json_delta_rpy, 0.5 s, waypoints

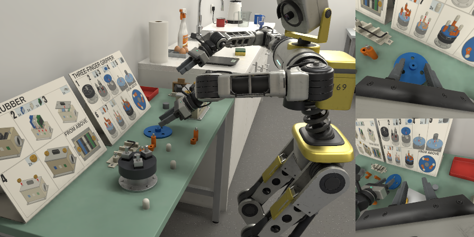R 472 -286 205, 75 32 -58, 39 -92 -1, 37. L 525 -73 53, 81 9 -57, 11 -99 0, 50. Base. Camera 345 1186 603, 9 -92 -39, -100 -10 1

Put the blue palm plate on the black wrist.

{"right": {"position": {"x": -0.5, "y": 0.0, "z": -0.1}}, "left": {"position": {"x": 16.7, "y": 2.7, "z": -29.6}}, "base": {"forward": -0.2, "left": 0.0, "turn_left": 0.0}}
